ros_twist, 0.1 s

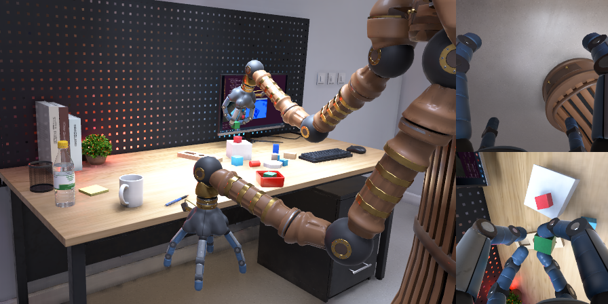R 593 -922 952, 31 -39 -87, 14 92 -37, 34, tips 0 -25 176, 29 -3 176, -3 29 176, -23 0 174. L 586 -28 668, 0 0 -100, 0 -100 0, 195, tips 0 110 179, 110 0 179, 0 -110 179, -110 0 179. Camera 434 1102 1279, 9 -97 -23, -99 -10 5

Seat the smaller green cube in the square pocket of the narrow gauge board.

right_twist: {linear: {x: 0.110, y: 0.130, z: -0.131}, angular: {x: -0.04, y: 0.07, z: 0.63}}
right_gripper: {position: 0.020}
right_thumb: {thumb_x: 0.000, thumb_y: 0.000, thumb_z: 0.000}
right_index: {index_x: 0.000, index_y: 0.000, index_z: 0.000}
right_middle: {middle_x: 0.000, middle_y: 0.000, middle_z: 0.000}
right_ring: {ring_x: 0.000, ring_y: 0.000, ring_z: 0.000}
left_twist: {linear: {x: 0.000, y: 0.000, z: 0.000}, angular: {x: 0.00, y: 0.00, z: 0.00}}
left_gripper: {position: 0.195}
left_thumb: {thumb_x: 0.000, thumb_y: 0.000, thumb_z: 0.000}
left_index: {index_x: 0.000, index_y: 0.000, index_z: 0.000}
left_middle: {middle_x: 0.000, middle_y: 0.000, middle_z: 0.000}
left_ring: {ring_x: 0.000, ring_y: 0.000, ring_z: 0.000}
